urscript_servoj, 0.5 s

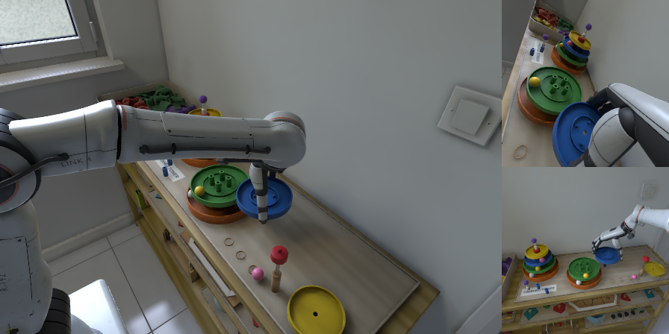R joints 10 8 99 18 72 -100, 605 30 120, 0 -1 -100, 59 81 -1, 136, tips 21 -17 174, 30 152 175, 6 152 177, -18 146 172, -40 144 147. Torso joints 348. Base. Camera 215 -412 663, 49 62 -61, 79 -61 2
servoj([0.1832, 0.1356, 1.7289, 0.3126, 1.2574, -1.7456])
rq_move(0)
set_thumb([0.021, -0.017, 0.174])
set_index([0.030, 0.152, 0.175])
set_middle([0.006, 0.152, 0.177])
set_ring([-0.018, 0.146, 0.172])
set_little([-0.040, 0.144, 0.147])
set_torso([0.348])
set_base([0.000, 0.000, 0.0000])

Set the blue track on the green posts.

servoj([-0.0684, -0.0130, 1.8408, 0.2897, 1.0666, -1.3554])
rq_move(6)
set_thumb([0.019, 0.006, 0.178])
set_index([0.029, 0.137, 0.179])
set_middle([0.006, 0.141, 0.178])
set_ring([-0.017, 0.141, 0.173])
set_little([-0.039, 0.144, 0.148])
set_base([0.000, 0.000, 0.0001])
